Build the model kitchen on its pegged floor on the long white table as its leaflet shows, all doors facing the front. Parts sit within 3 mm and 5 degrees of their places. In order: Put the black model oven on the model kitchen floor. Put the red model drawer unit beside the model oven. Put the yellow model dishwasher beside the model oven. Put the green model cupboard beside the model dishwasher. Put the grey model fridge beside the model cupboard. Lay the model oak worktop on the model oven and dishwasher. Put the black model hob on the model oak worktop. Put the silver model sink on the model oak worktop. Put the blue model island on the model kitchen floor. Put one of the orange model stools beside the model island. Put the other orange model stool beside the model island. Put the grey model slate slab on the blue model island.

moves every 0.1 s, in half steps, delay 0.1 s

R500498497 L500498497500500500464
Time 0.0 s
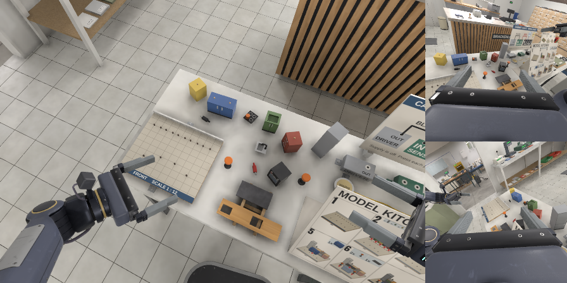C565 R574627279428527564570531565110e594571177 L472645294583528548553485416110e444570218

L506502500
L514508503500500503500
L530516510499500504500
L545526516499500507500
L556534535499500507500
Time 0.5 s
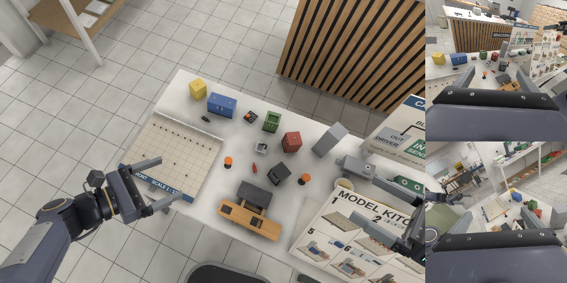C565 R574627279428527564570531565110e594571177 L477648296583530547553486417087e443571219

R500500500 L557536556500500508500
L556538574499500510500
L553536583499500510500
L555534584499500507500
L553534583500500508500
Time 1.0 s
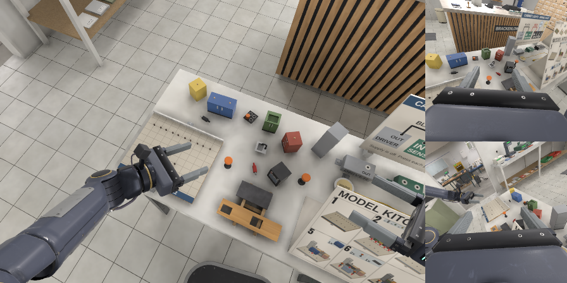C565 R574627279428527564570531565110e594571177 L492658314581537546553489416074e438575234

L558538578499500510500
L565540571499498510500
L571542553499498510500
L580546530499498513500
L583546503499498513500
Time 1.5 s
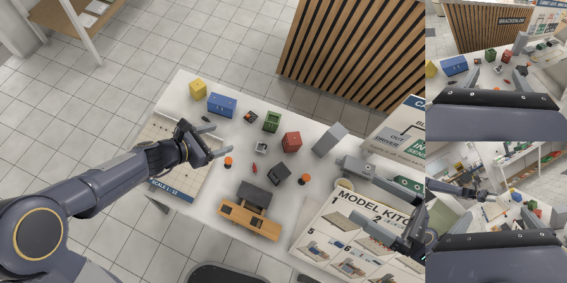C565 R574627279428527564570531565110e594571177 L510669332577545545554492416074e439585256

L585546476500500511500
L583544455499500510500
L578542442499500510500
L574540438499500510500
L571538441499498510500
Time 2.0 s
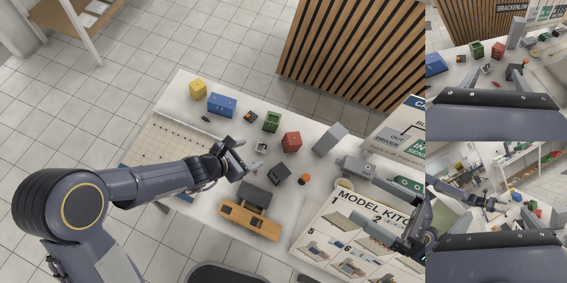C565 R574627279428527564570531565110e594571177 L532682323572553545554496416074e449589267

L569536452499498510500
L563534472500498508500
L554530488499500507500
L542524499497500506500e567508503
R497498497 L531516505499500504500e557504499
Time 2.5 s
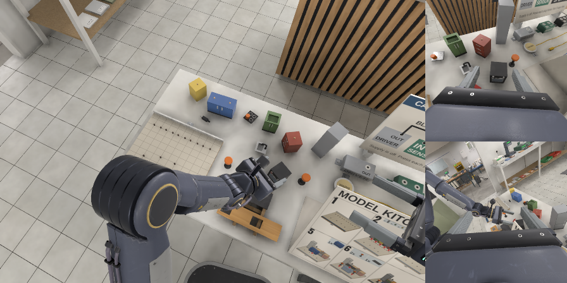C565 R574627279428527564570531565110e594571177 L549691314568559544555499417074e474588270

L518508504e540504497
L509504503e521502498
L501500501500498500500e508502500
hold
hold
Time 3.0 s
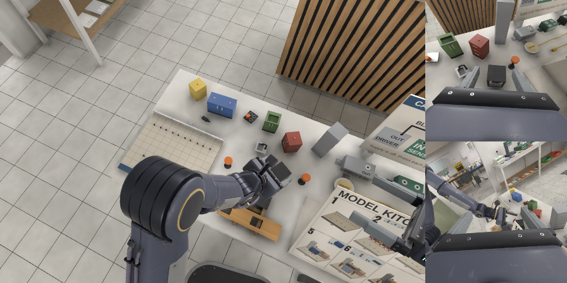C565 R574627279428527564570531565110e594571177 L553693316566560544556500417074e483589270

hold
hold
hold
L497498497
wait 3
L503506500
L509518503
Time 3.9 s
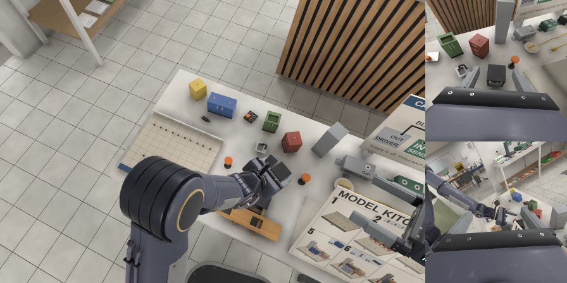C565 R574627279428527564570531565110e594571177 L553693315566560544556500417074e483589269

L514532505
L517540508
L517538508
L511530506
L507518504
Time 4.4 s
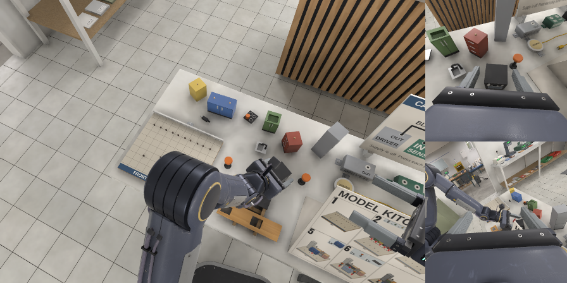C565 R574627279428527564570531565110e594571177 L557702317566560544556500417074e490595274

L503510503
hold
L499500499
hold
hold
L499498499500500500464
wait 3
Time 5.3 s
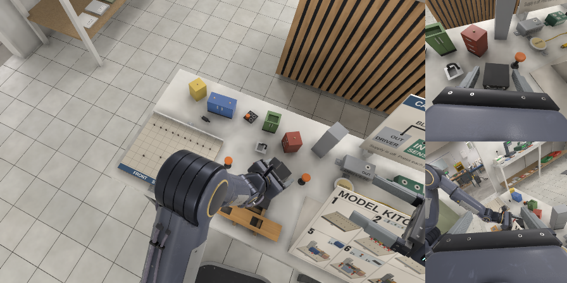C565 R574627279428527564570531565110e594571177 L558705318566560544556500417074e492598276

hold
hold
hold
hold
L499494499
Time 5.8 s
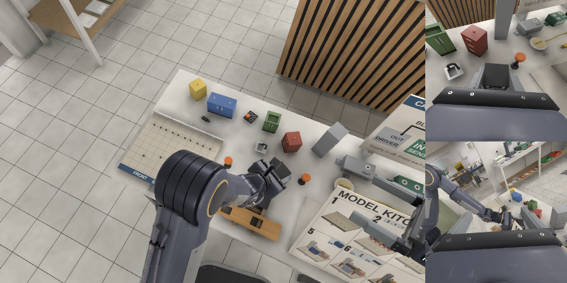C565 R574627279428527564570531565110e594571177 L558705318566560544556500417049e492598276

L499486499
L496468499
L490450499500498500500e483464472
L469438503500494500500e477452458
L442438508500486500500e465450455
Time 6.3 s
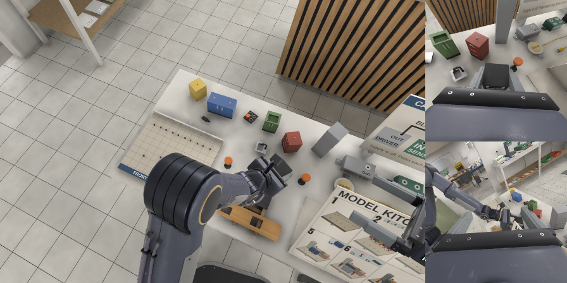C565 R574627279428527564570531565110e594571177 L557697318566560545557500418049e489593272

L418446512500480500500e465452452
L407460512500476500500e468460458
L403472514500474500500e464470468
L401480515500474500500
L411488514501478501500
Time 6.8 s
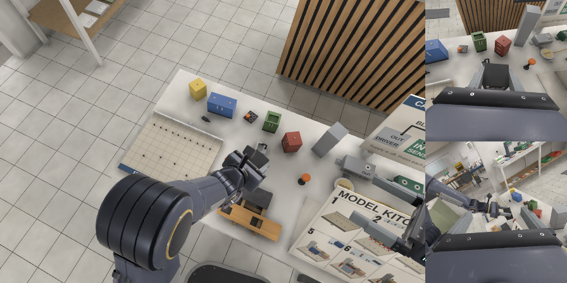C565 R574627279428527564570531565110e594571177 L534686322555560557572500431049e480581261

L425490511501482501500e484488482
L444492506500486500500e496490484
L463494503500490500500e498494490
L480496503
L492498500
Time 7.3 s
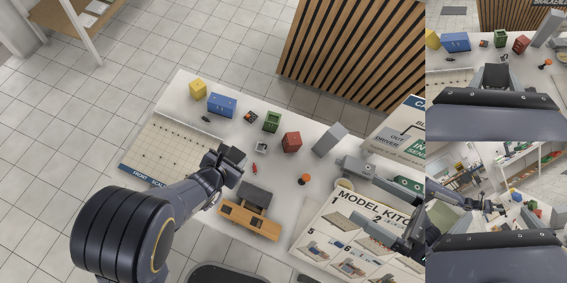C565 R574627279428527564570531565110e594571177 L518684324547560564581500441049e475578256

hold
hold
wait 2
B502504496
B506515483
B513530468
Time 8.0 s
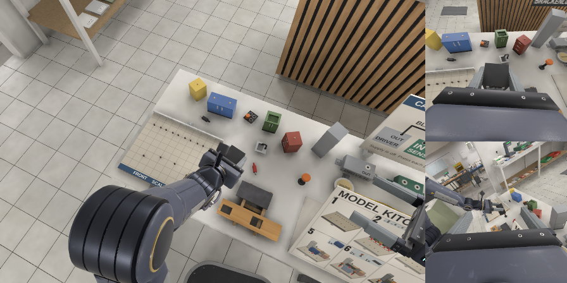C565 R574627279429527565570531564110e594571177 L519684325547561564580500440049e475578257

B518540457
B520544453
B518540457
B513528469
B505512486
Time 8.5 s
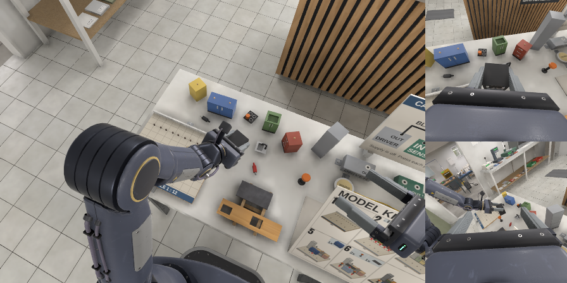C565 R570627285440528575579531552110e576571180 L522684339557561556570500429049e469578276

hold
hold
hold
hold
hold
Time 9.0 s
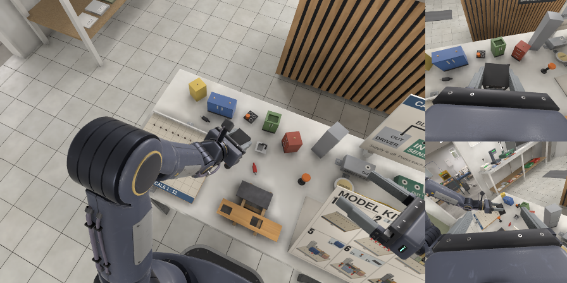C565 R571627284441527576580531551110e573571180 L524684339557561555569500428049e469578279

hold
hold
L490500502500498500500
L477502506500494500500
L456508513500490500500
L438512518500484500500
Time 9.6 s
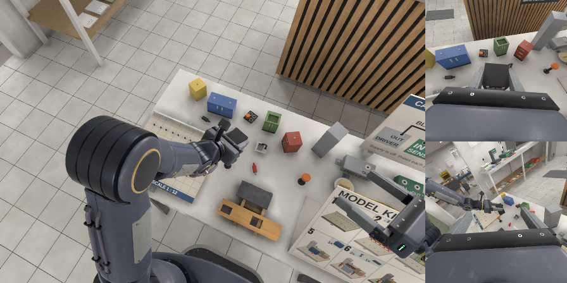C565 R571627284441527576580531552110e573571180 L521685340556561557571500430049e469578279

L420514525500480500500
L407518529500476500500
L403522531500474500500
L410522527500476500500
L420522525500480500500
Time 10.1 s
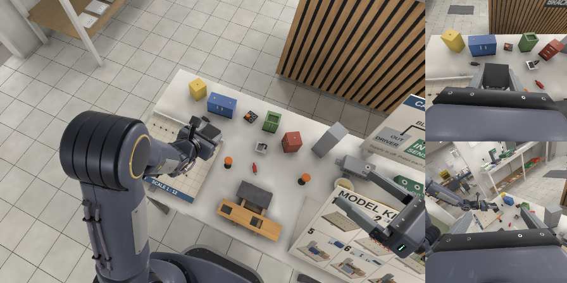C565 R571627284441527576580531552110e573571180 L498690347543561567584500446049e465580283

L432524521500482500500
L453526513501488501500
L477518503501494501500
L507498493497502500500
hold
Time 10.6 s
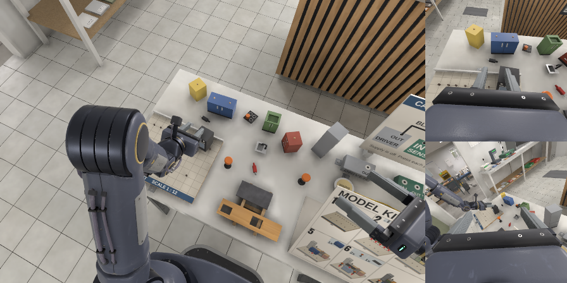C565 R571627284441527576580531552110e573571180 L486693352537559572589499455038e463583289

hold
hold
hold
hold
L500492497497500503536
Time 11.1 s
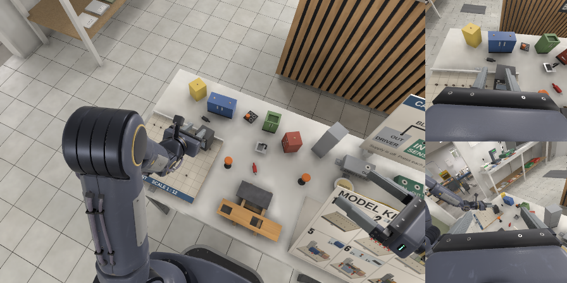C565 R571627284441527576580531552110e573571180 L488693351537560571589499454038e463583287

L501484496494502503500
L507480493489504506500
L511484489485508507500
L515490487482510507500
L514496489480510509500
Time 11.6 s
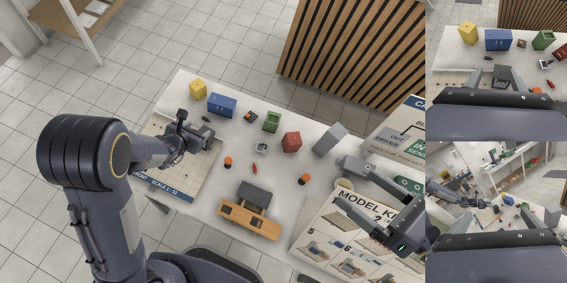C565 R571627284441527576580531552110e573571180 L490690349537568563587499450068e459579282

L514498489483510509500
L508498491487508507500
L506498494492506503500
L504498496496502501500
hold
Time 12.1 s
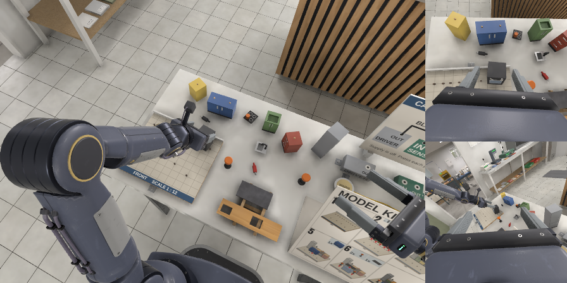C565 R571627284441527576580531552110e573571180 L492689348537577552583497445074e449578280

hold
hold
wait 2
L501508501
L504520504500500503500
L509532508
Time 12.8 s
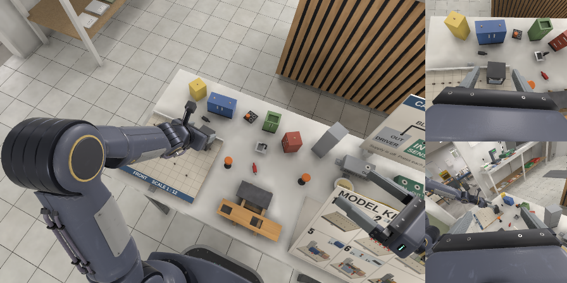C565 R571627284441527576580531552110e573571180 L493690348536578551583497445074e450579281

L510540513501500504500
L510540513
L507530510
L503520506
L500512503
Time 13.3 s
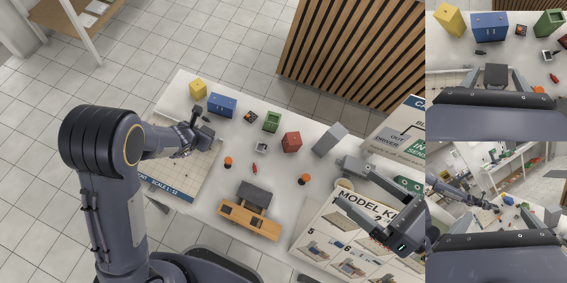C565 R571627284441527576580531551110e573571180 L495700351535578552583500445074e462583288

hold
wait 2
L500498497500500500464
hold
hold
L499500499
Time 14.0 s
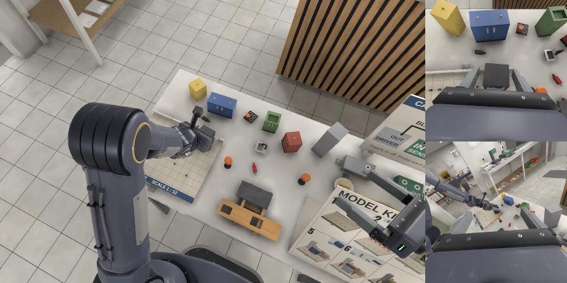C565 R571627284441527576580531552110e573571180 L496701351535578552583500445071e464585290

hold
hold
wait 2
L499494499
L499486499
L494470500501498499500
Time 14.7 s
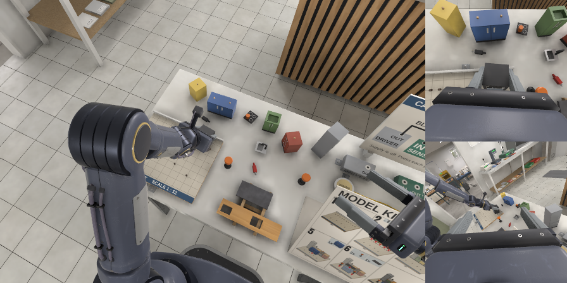C565 R571627284441527576580531552110e573571180 L496701351534578552583500445049e463584290

L487456499507496496500
L477458497513492493500
L467472499518488490500
L463486500521486490500
L462500499521488490500
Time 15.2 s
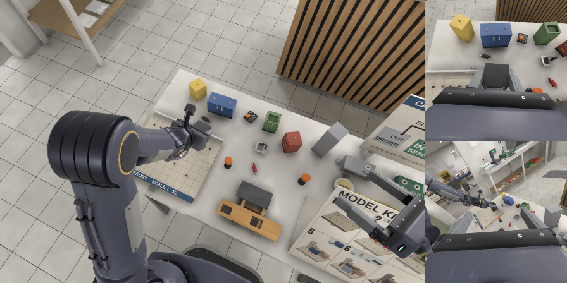C565 R571627284441527576580531552110e573571180 L491693351535572560586500450049e462580284

L470514499515490493500
L479526499510494496500
L490526499506496497500
L497520497
L500512497
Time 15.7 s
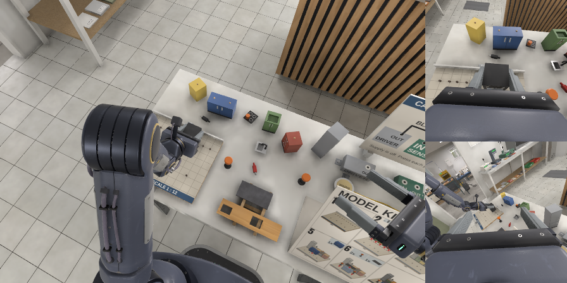C565 R571627284441527576580531551110e573571180 L484697352534562571590500456049e468585290

hold
hold
L499498499
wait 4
L500498497
L503500497
hold
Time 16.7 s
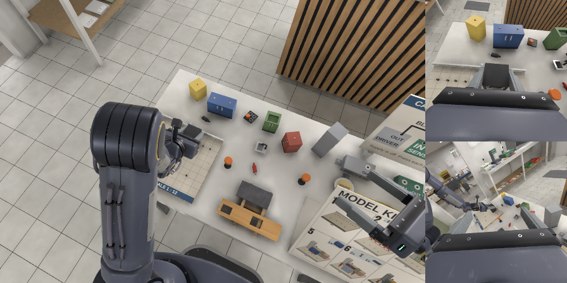C565 R571627284441527576580531552110e573571180 L484699352534562571590500457049e469587291

L501500499
L499502499
L499506499
L499508499
L500508497
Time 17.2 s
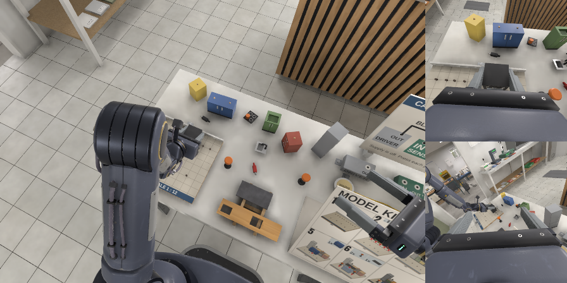C565 R571627284441527576580531552110e573571180 L485700352534562571590500457049e470587292

L499506499
L499504499
L499502499
hold
hold
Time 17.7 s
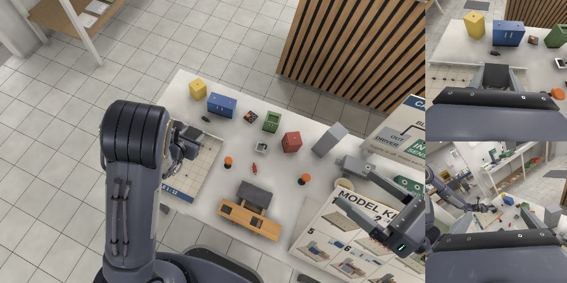C565 R571627284441527576580531552110e573571180 L485702352534562571590500457049e471589294

hold
hold
hold
L499500499500500500521
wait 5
L499492496
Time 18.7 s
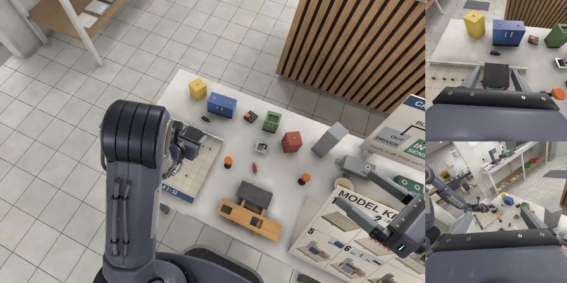C565 R571627284441527576580531552110e573571180 L485702352534562571590500457070e471589294

L496484490
L496466484
L500444480499498501500
L524440493497494503500
L560456516494490503500e550472443
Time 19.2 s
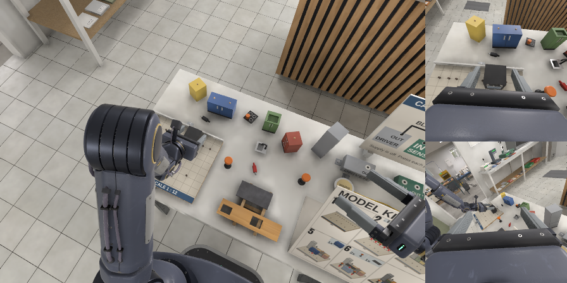C565 R571627284441527576580531552110e573571180 L484695349533562571590501457070e467583287

L588474536492488503500e601496456
L598484545492486503500e617512460
L600488547492484503500e616524465
L594492544492484503500e599532473
L598494540492486503500e583536481
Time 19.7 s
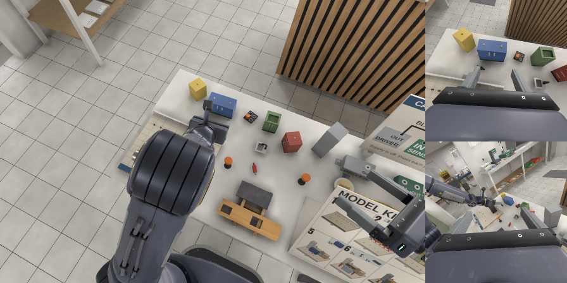C565 R571627284441527576580531551110e573571180 L506688358523568569595500468070e490582275

L601496531492484503500
L603496514492482503500
L602496493489482503500e538526492
L599496470487480502500e525518494
L587496451489480500500e518512493
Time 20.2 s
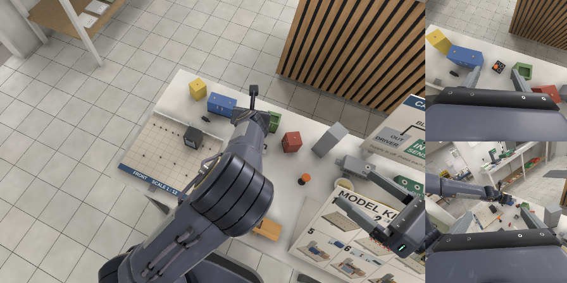C565 R571627284441527576580531551110e573571180 L534687364511575565598501483070e507591271

L585500432489480500500e518510493
L578506428487480502500e516514501
L577512433489482500500e517522511
L570518448490484499500e519532521
L559520468490488499500e520538528
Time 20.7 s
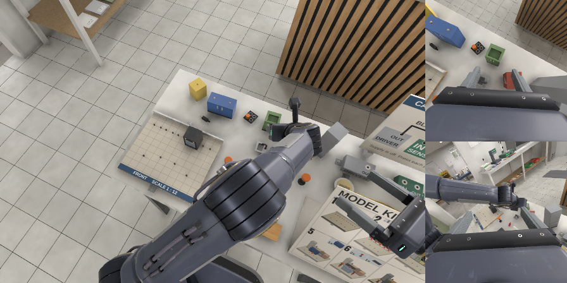C565 R571627284441527576580531551110e573571180 L557688348499582558600501501070e511595270

L549522487493490499500e519542532
L534520497496494499500e516538529
L521516498497496500500e509528523
L510506498499498499500
L503502500
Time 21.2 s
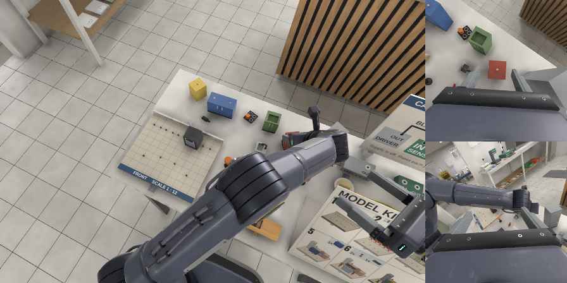C565 R571627284441527576580531551110e573571180 L569694344494585553600501510070e516604277

hold
hold
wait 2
L496506501
L496516504
L494530509
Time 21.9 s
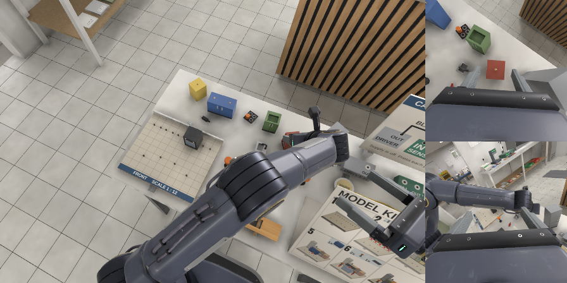C565 R571627284441527576580531552110e573571180 L570695344494585552600500510070e516604277

L496538513
L494538511
L496528510
L497518506
L497510503
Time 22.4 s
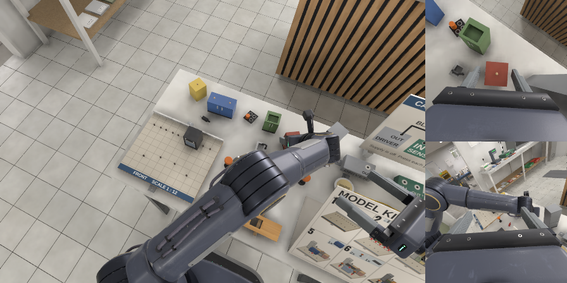C565 R571627284441527576580531552110e573571180 L569704347494585552600500510070e518610280

L497504500
hold
hold
L497498500500500500465
hold
hold
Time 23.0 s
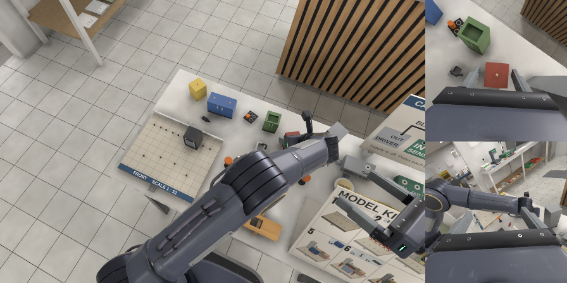C565 R571627284441527576580531552110e573571180 L569705347494585552600501510069e518611281

hold
hold
hold
L499496499
L499490499
L497478497
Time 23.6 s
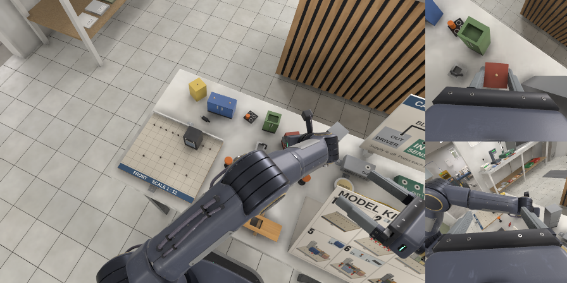C565 R571627284441527576580531552110e573571180 L569705347494585552600501510046e518611281

L493458496500496500500
L484440493500492500500
L469434489501482499500
L455442484500470500500
L447456479500466500500
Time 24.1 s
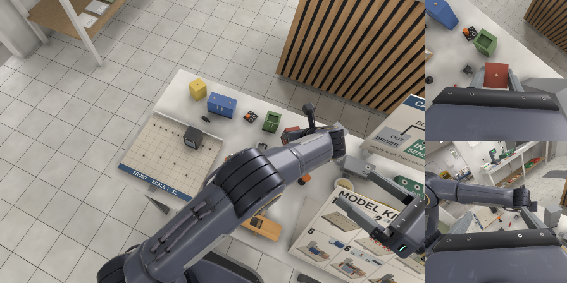C565 R571627284441527576580531552110e573571180 L565693346490585552598500519046e514604279

L445468479500466500500
L446478478500466500500
L449482478500466500500e486484497
L454486481500470500500
L463490486499478501500
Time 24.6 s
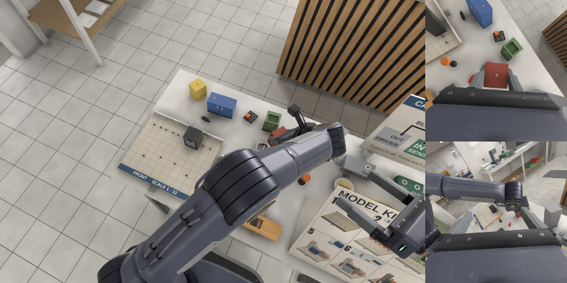C565 R571627284441527576580531552110e573571180 L551686340475585546587500549046e510597275

L474492492499486501500
L484496493500490500500
L490498496
hold
hold
